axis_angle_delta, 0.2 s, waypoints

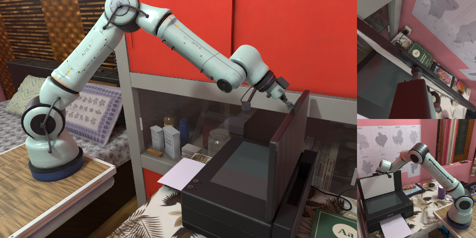R 654 -720 408, 19 -72 -66, -61 -62 50, 40. Camera -133 -851 718, 75 52 -41, 55 -83 -5

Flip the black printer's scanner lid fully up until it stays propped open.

position: 0.0 -0.5 0.0; rotation: -0.69 -0.52 -0.51 0.1
